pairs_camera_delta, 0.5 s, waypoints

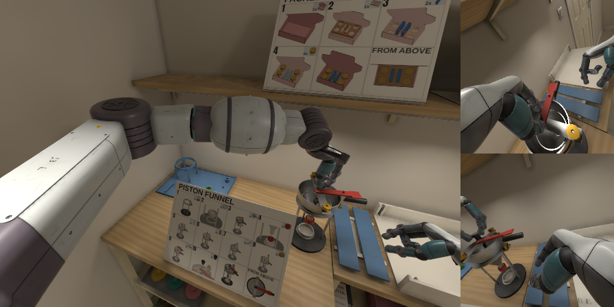R 492 271 553, -68 37 63, 46 -46 76, 10, tips 21 37 153, 23 80 154, 8 54 93. L 318 101 618, 1 85 53, -85 28 -45, 18, tips 22 -38 153, 30 -77 154, 5 -76 154. Base. Camera 695, 0 -85 -52

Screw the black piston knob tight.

R: position x=+1 y=+0 z=+0 grip=+1 thumb thumb_x=+0 thumb_y=+0 thumb_z=+0 index index_x=+0 index_y=+0 index_z=+0 middle middle_x=+0 middle_y=+0 middle_z=+0 | L: position x=+0 y=-1 z=+0 rotation rx=-0.3 ry=+24.5 rz=+14.1 grip=-15 thumb thumb_x=+0 thumb_y=-19 thumb_z=-6 index index_x=+0 index_y=+12 index_z=-4 middle middle_x=+1 middle_y=+7 middle_z=-3 | base forward=+0 left=+0 turn_left=+0.0
